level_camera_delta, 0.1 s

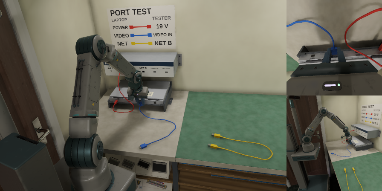R -82 718 1190, 8 95 32, -97 -1 26, 20. Camera 781, -5 49 87, 100 9 0

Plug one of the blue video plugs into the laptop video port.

R500500498499500500481
